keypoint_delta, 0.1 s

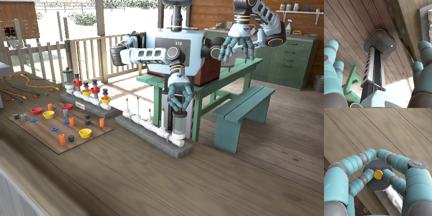R 83 376 875, 10 76 -65, -99 0 -15, 0, tips 18 -9 129, 19 5 128, -19 13 130, -19 -14 131. L 312 210 1017, 0 100 0, -93 0 -38, 112, tips 19 66 131, 19 -66 131, -19 -66 131, -19 66 131. Base. Camera 1465, 1 40 92, 100 -3 0

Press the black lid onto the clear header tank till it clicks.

R500499500518500503481500498t500488503i500515504m500507501r500494501 L500500500 B500500500
